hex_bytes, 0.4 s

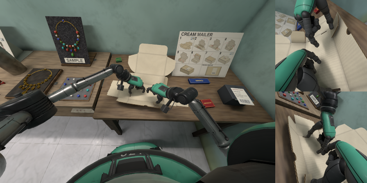R 96 471 296, -14 98 16, -63 -21 75, 47, tips 14 5 124, 15 90 125, 7 44 74, -10 40 66, -21 39 60. L 2 508 356, 0 100 0, -100 0 -10, 48, tips 15 -3 124, 15 -90 125, 6 -44 74, -10 -40 66, -21 -39 60. Base. Head -7 49. Camera 525, 1 82 58, 100 -1 0

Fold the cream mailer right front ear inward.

6FC86261070382E7788108077FC7F28008008008008008008008008008008008008008008008008008008138037FF7F2800800800800800800800800800800800800800800800800800
